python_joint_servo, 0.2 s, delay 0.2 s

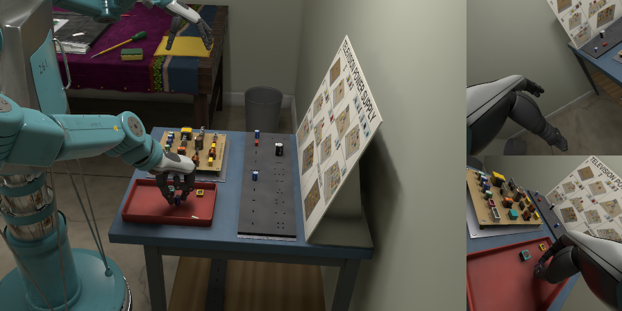R joints 100 70 -125 125 33 -39 65, 429 -267 27, 0 1 -100, 94 34 0, 5, tips 15 32 125, 16 59 126, 7 45 63. L joints 47 51 -30 128 45 -97 47, 470 261 170, 0 0 -100, -100 0 0, 96, tips 15 12 123, 21 -106 124, 4 -106 125. Torso joints 316. Base. Camera 455 -1037 654, 10 82 -56, 99 -11 2
right.servo_j([1.741, 1.217, -2.187, 2.188, 0.575, -0.688, 1.131])
right.gripper.move(0.005)
right.move_thumb(0.015, 0.032, 0.125)
right.move_index(0.016, 0.059, 0.126)
right.move_middle(0.007, 0.045, 0.063)
left.servo_j([0.826, 0.892, -0.519, 2.239, 0.791, -1.699, 0.823])
left.gripper.move(0.096)
left.move_thumb(0.015, 0.012, 0.123)
left.move_index(0.021, -0.106, 0.124)
left.move_middle(0.004, -0.106, 0.125)
torso.move(0.316)
base.move(0.000, 0.000, 0.000)

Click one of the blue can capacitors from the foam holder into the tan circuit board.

right.servo_j([1.750, 1.221, -2.187, 2.193, 0.587, -0.692, 1.121])
right.gripper.move(0.014)
right.move_thumb(0.015, 0.027, 0.125)
right.move_index(0.015, 0.067, 0.126)
right.move_middle(0.007, 0.043, 0.070)
